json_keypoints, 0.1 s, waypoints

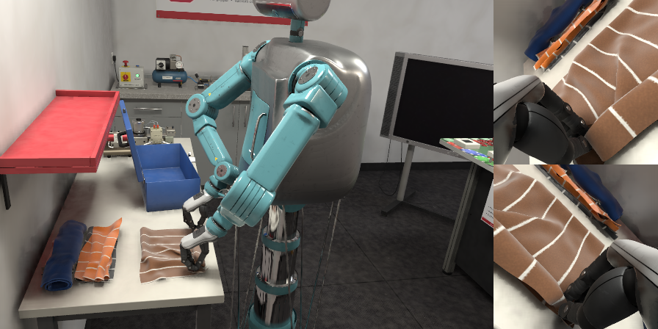R 275 -103 21, 1 0 -100, 100 -2 1, 0, tips 15 35 124, 20 47 124, 5 41 122. L 296 109 21, 1 0 -100, -100 3 -1, 0, tips 14 -37 123, 22 -47 125, 6 -42 122. Base. Camera 405 1156 768, -21 -90 -37, -98 20 6
{"right": {"points": [273.0, -103.3, 141.1, 264.7, -103.0, 21.0, 284.7, -103.5, 21.3], "thumb": [14.7, 34.5, 123.7], "index": [20.1, 46.9, 124.4], "middle": [4.7, 40.7, 121.6]}, "left": {"points": [295.1, 109.1, 140.8, 285.8, 109.2, 20.8, 305.8, 108.6, 20.9], "thumb": [14.5, -36.7, 122.9], "index": [21.7, -47.4, 124.7], "middle": [5.7, -41.8, 122.2]}, "base": [0.0, 0.0, 0.000]}

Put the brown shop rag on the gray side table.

{"right": {"points": [274.3, -104.7, 138.9, 266.0, -104.5, 18.7, 286.0, -105.0, 19.0], "thumb": [15.7, 35.6, 122.7], "index": [21.1, 56.9, 126.4], "middle": [3.7, 59.7, 126.6]}, "left": {"points": [294.5, 111.2, 139.8, 285.3, 111.2, 19.7, 305.3, 110.6, 19.9], "thumb": [15.5, -34.7, 122.9], "index": [21.7, -54.4, 125.7], "middle": [3.7, -57.8, 126.2]}, "base": [-0.2, 0.0, 0.000]}
